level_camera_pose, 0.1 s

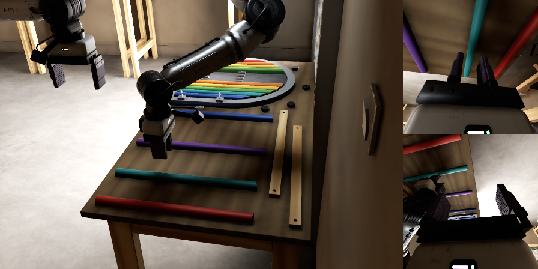R -309 371 910, 0 100 0, -97 0 24, 94. L -136 577 917, 0 100 0, -24 0 -97, 30. Base. Camera 669, -3 50 86, 100 6 0
R423593478500600500403500524094 L466644479500600500476500403030 B500500500

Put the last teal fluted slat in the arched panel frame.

L469650478500600500476500403030
